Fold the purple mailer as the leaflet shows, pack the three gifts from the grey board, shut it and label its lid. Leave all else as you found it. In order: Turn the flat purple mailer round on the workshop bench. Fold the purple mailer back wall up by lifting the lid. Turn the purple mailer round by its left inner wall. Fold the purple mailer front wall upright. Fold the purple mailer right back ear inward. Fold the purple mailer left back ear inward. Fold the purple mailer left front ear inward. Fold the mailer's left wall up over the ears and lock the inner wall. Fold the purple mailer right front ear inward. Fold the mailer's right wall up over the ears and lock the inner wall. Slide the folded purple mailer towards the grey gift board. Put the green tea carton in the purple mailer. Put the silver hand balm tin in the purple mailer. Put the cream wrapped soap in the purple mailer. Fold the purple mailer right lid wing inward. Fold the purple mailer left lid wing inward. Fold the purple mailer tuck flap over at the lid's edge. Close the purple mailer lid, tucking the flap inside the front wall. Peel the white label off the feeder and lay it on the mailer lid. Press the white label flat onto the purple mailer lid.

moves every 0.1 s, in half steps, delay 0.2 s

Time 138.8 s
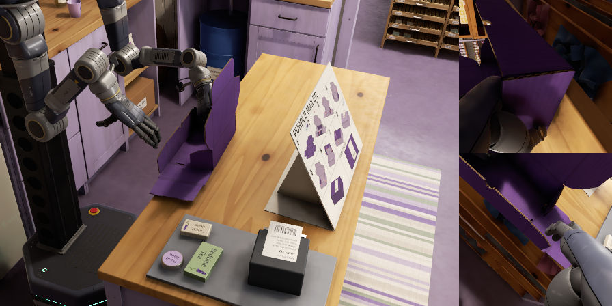C536 R435700540479597509597522489096t515464606i521630607m504630608r487631604l470624585e374701556 L502722592571569483531491595004t515461623i521441624m504443626r488444621l473443609e413700662

R485502498501498502500 L496498501
R487498498501496502500e495500489 L495498504498502501500
R489496499e489500476
R485500498501498502500e481498472 L496500501
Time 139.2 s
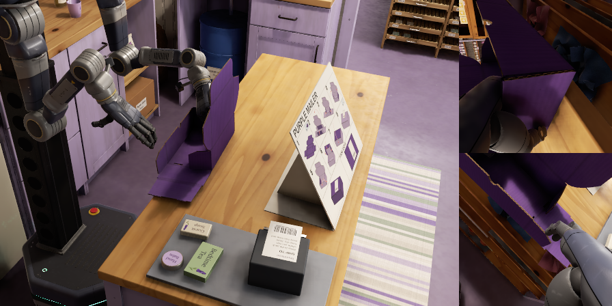C536 R432700540478597509597523492096t515464606i521630607m504630608r487631604l470624585e373701557 L501722592571569483531491594004t515461623i521441624m504443626r488444621l473443609e412700662

R479506500501496504500e474498477
R470512499502494506500e469500488 L496502501
R466518498502492506500e468500504 L496506501
R479544498e473504554 L496510501
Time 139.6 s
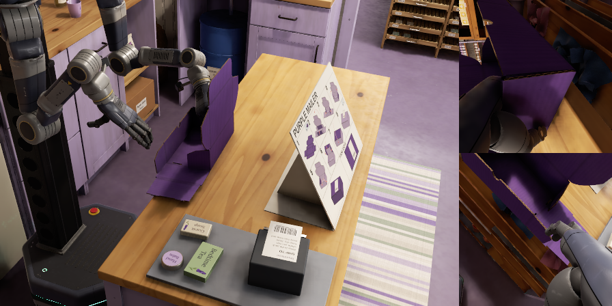C536 R429700540475597509597525495096t515464606i521630607m504630608r487631604l470624585e369701552 L501722592570569482532491594004t515461623i521441624m504443626r488444621l473443609e412700662

R494570500 L496512501
R501554502 L497512503
R501520502
hold
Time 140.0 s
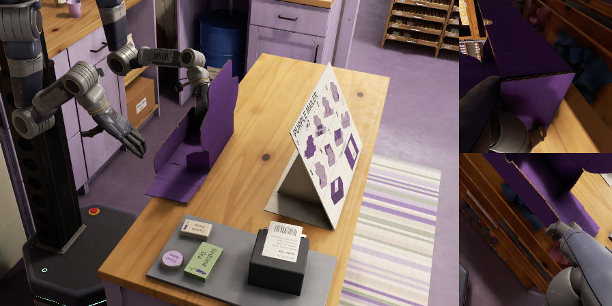C536 R425710539473596510596527498096t515464606i521630607m504630608r487631604l470624585e363701563 L500722592570569482532492594004t515461623i521442624m503443626r487443621l473443609e412701662

R498498501500500500500 L496512501
R498498501
R502500499
R529506485499498498500
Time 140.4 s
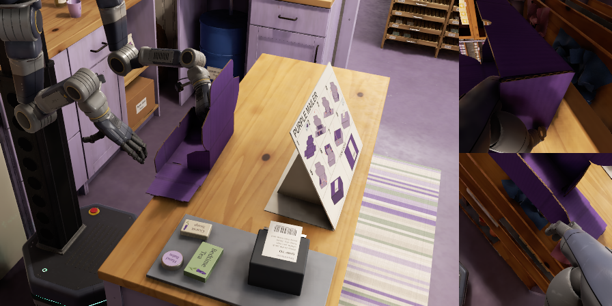C536 R425713539473596509596528498096t515464606i521630607m504630608r487631604l470624585e363701567 L500722592570569482532492594004t515461623i521442624m503443626r487443621l473443609e412700662

R560510471501496496500
R570506476
R569498494
R566494518
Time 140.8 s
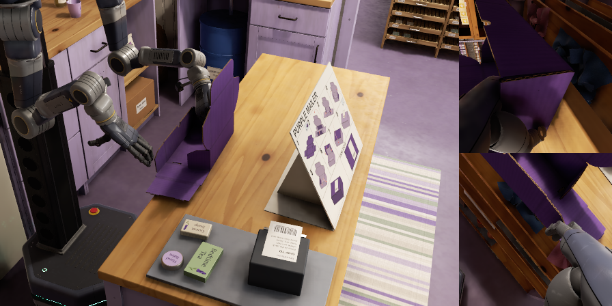C536 R431714536474596509596526500096t515464606i521630607m504630608r487631604l470624585e364701556 L500722592570569482532492594004t515461623i521442624m503443626r487444621l473443609e412700662

R560494538e531486443 L496510501499502496500
R542496556
R522498566
R498500570i501501499
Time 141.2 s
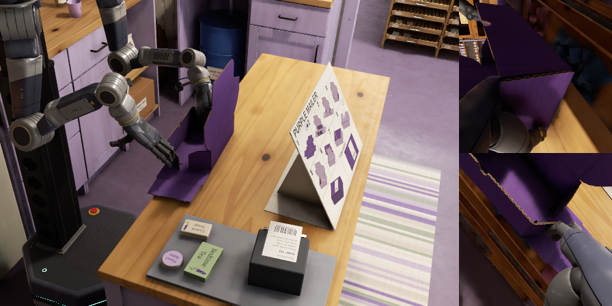C536 R446713538474596509596526500096t515464606i520629608m504630608r487631604l470624585e370698539 L500722592570570483531491595004t515461624i521442624m503443626r487444621l473443609e412701662

R477502563i501502499
R477502541
R490500516i502500500
hold
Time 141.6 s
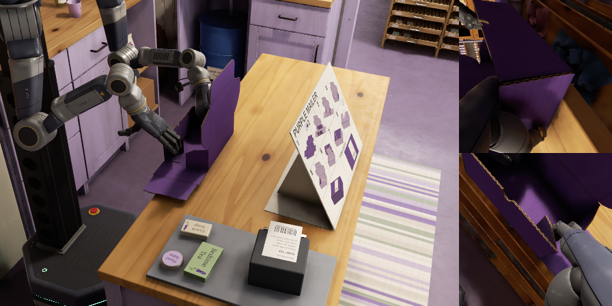C536 R447714552474596509597526500096t515464606i520630607m504630608r487631604l470624585e370699543 L500722592570569482532492594004t515461624i521442624m503443626r487444621l473443609e412701662

hold
R498500501
R499498498
R517476472
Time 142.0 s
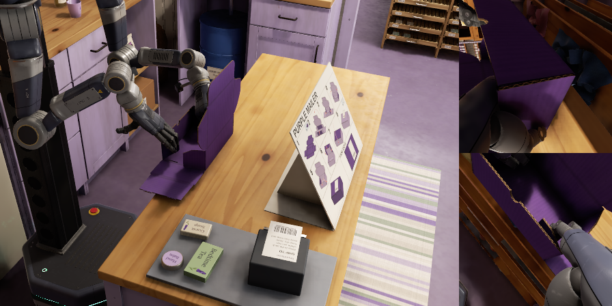C536 R446714554474596509597526500096t515464606i521630606m504630608r487631604l470624585e369700544 L500723592570569482532491594004t515461624i521442624m503443626r487443621l473443609e412701662

R532452442i500499501
R511448432501496496500
R474458435505492488500
R441486436509486476500i499500500
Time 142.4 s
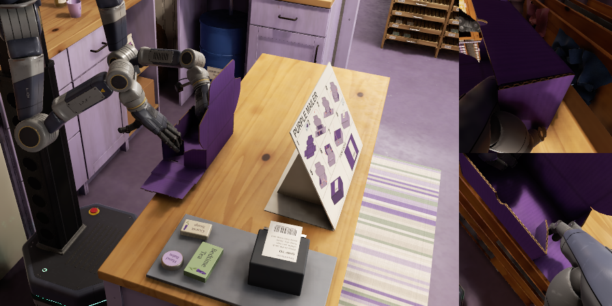C536 R449709548474596509597526500096t515464606i522630607m504630608r487631604l470624585e375697535 L500723592570569482532492594004t515461624i521442624m503443626r487443621l473443609e412701662

R425512439512480465500 L499508502
R426526435514478458500
R438536414512478459500
R449550401513480460500
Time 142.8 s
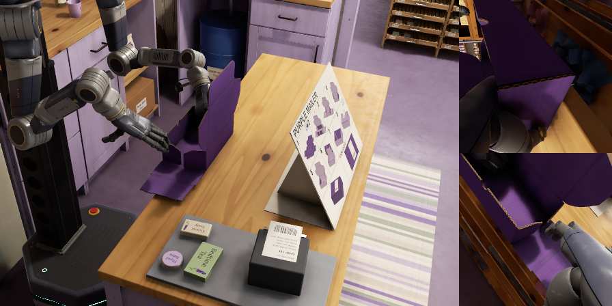C536 R439705533490599514599508512096t515464606i521630607m504630608r487631604l470624585e365700546 L500723592570569482532491594004t515461624i521442624m504443626r487443621l473443609e411701662

R460568410514482462500
R470582430516484462500
R475588458516486464500
R475592480517486468500e487494471
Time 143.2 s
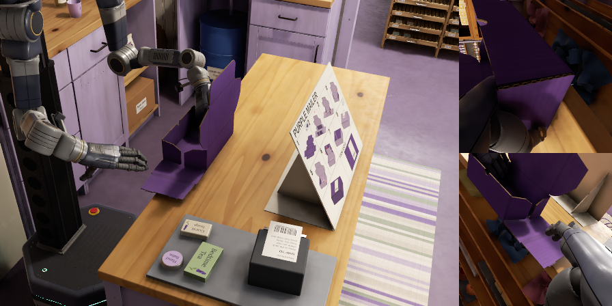C536 R429716514519595526593475525096t515464606i521630607m504630608r487631604l470624585e363701554 L500723592570569482532491594004t515461624i521442624m504443626r487443621l473443609e412701662

R483590493518486471500e485492457
R499578496516488476500
R513568502513490481500
R521562506512490484500
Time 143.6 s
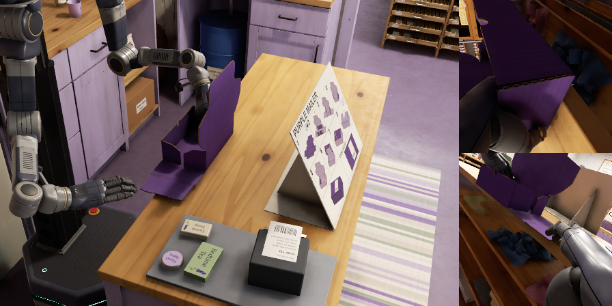C536 R425735508539582542580448528096t515464606i521630607m504630608r487631604l470624585e361700546 L500723592570569482532491594004t515461624i521442624m503443626r487443621l473443609e412701662

R537542512507494489500
R551516518501498498500
R538502516
hold
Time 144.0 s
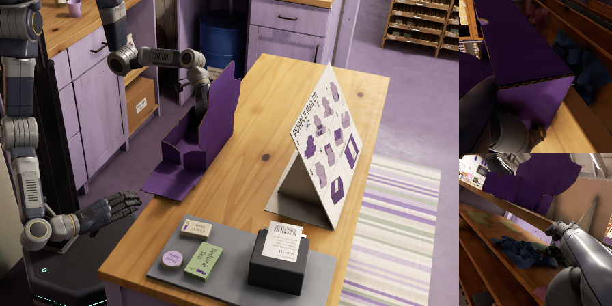C536 R431748509545572552571435528096t515464606i521630607m504630608r487631604l470624585e363697534 L500723592570569483532491594004t515461624i521442624m504443626r487443621l473443609e412701662

hold
Rl499502498
hold
hold
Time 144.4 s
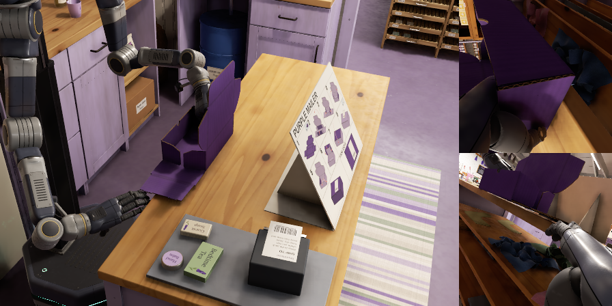C536 R436748511545573552571436529096t515464606i521630607m504630608r487631604l470624585e365697534 L500723592570569483532491594004t515461624i521442624m504443626r487443621l473443609e412701662

R501498504
hold
hold
R503480503499494502500t500503503i500497503m500497503r500496503l501498502
R504462505499488502500t500510509i500488510m500489510r500488510l502491510
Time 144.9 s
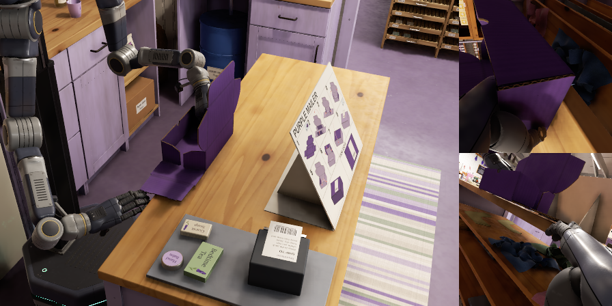C536 R436748511545573552571436529096t515464606i521630607m504630608r487631604l469625584e365697534 L500723592570569483532491594004t515461624i521442624m504443626r487443621l473443609e412701662

R506456505499488502500t500512510i500488510m500488510r500488510
R506456506499488504500t500510507i500487509m500488509r500488509l501491508
R507456508499490502500t500507504i500486508m500487508r500487508l501489509
R507456510499492502500i500487507m500488506r500487507l500489508
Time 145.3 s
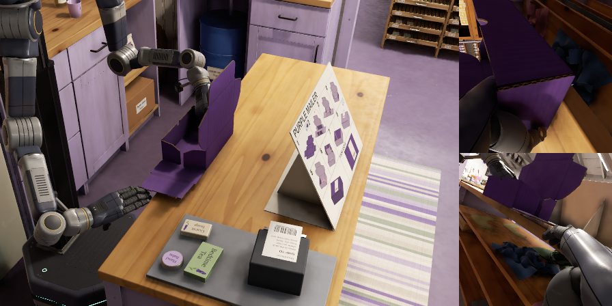C536 R436742511541574554570437534096t515472614i521620615m504621617r487621613l471618592e365697534 L500723592570569482532491594004t515461624i521442624m504443626r487443621l473443609e412701662

R508456512t500504502i500488505m500487504r500488504l500489507
R508456514t500504503i500489503m500488502r500488501l500490506e493502511 Lt502473487m501510496r500502500
R508454514t500507504i500492501m500488500r500488500
R511452515t500508504i500488500m500488500r500488500
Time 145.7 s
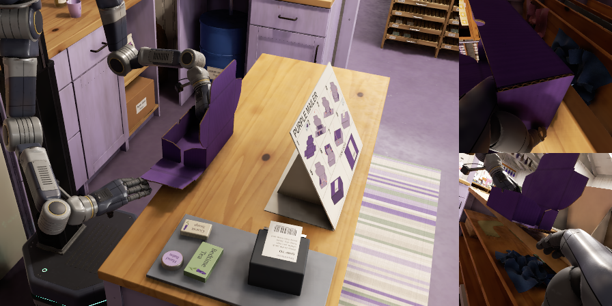C536 R438732513536575555569439538096t515480618i521604624m504605625r487606621l472604602e365697535 L500723592570569482532492594004t515461624i521442624m504443626r487444621l473443609e412701662

R513454517t500512504i500489500m500488500r500487500l501495502
R513456517t500512502i500489500m500488500r500487500l501491504 Lm501510495r501503499
R514460519t500509501i500488500m500488500r500488500
R515462521t500513500i500489500m500495500r500495500l500489502
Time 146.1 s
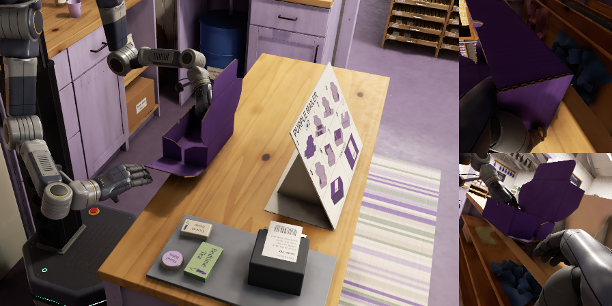C536 R440722516536575555569439538085t515489623i521590625m504589625r487590621l472597606e364698537 L500723592570569482532492594004t515461624i521442624m504443626r487444622l473443609e412701662

R514462525t500512500i500495500m500495500r500495500l500487501
R515464529t500512500i500496500
R518468532t500512500r500497500l500497500
R521472533t500503500i500497500m500499500l500499500
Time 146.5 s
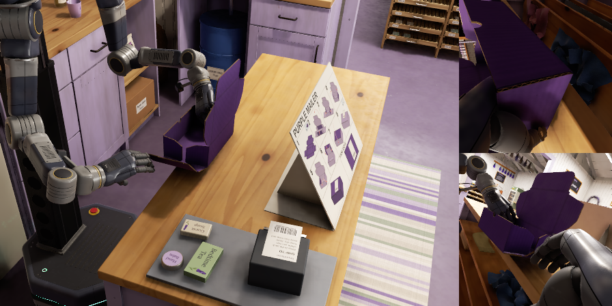C536 R444713520536575556569438538058t515505624i521577626m504578625r487579621l473582610e364698540 L500723592570569482532492594004t515461624i521442624m504443626r488444621l473443609e412701662

R521478533t501511499i500493499m500496499
R521486529499498498500t501520497i500489498m501494499
R525492526496496493500t501521497
R528494523493494490500t499496501i500507501m500504501
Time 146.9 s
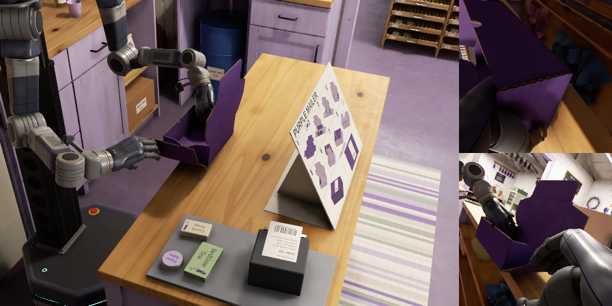C536 R448707527536575556569439538044t515515624i521573625m504574625r487576621l473578610e365699543 L500723592570569482532492594004t515461624i521442624m504443626r488445621l473443609e412701662

R532496522490490486500t499488502m500507501
R535496519488486481500i501512502
R534494515485486479500i501508500m500502500
R533496513485486479500e510490470
